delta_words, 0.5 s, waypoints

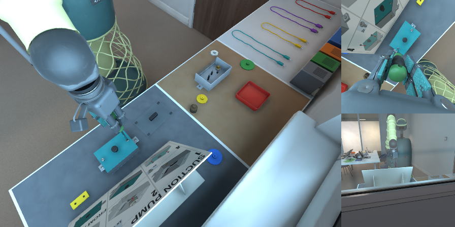R -163 426 202, 2 100 0, -88 2 47, 31. Camera 645, -1 89 46, 100 1 0

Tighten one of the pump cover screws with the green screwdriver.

R down 4 away 2 tipaway 1 cw 60 tipleft 1 close 9
